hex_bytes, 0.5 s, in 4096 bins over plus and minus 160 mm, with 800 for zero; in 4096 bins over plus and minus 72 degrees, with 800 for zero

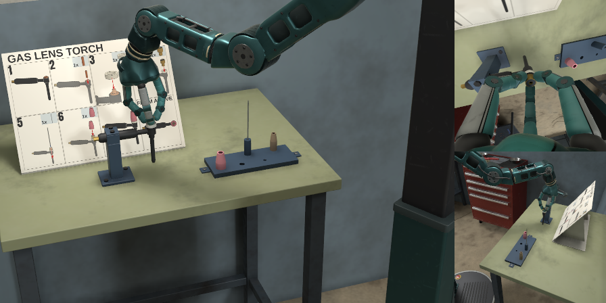R -199 763 1640, 17 98 -6, 92 -18 -36, 15, tips 0 -15 153, 13 8 153, -14 8 152. Base. Camera 1771, -1 46 89, 100 2 0

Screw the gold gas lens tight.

7F580A8047F787A575D8480079380787384F81079A83E814800800800
